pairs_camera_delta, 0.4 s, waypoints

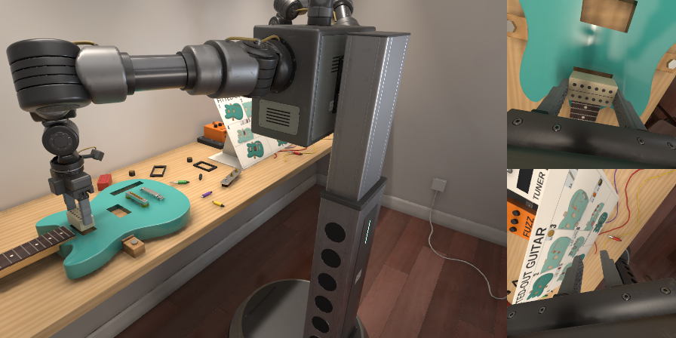R 101 -380 1402, -3 91 42, 100 -1 9, 28. L -441 115 837, -3 91 42, 79 28 -55, 67. Base. Camera 560, 3 -90 -43

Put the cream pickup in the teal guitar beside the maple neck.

R: position x=+0 y=+0 z=+0 | L: position x=+0 y=+18 z=+10 rotation rx=+0.0 ry=-0.4 rz=-0.2 grip=-9 | base forward=+0 left=+0 turn_left=+0.0
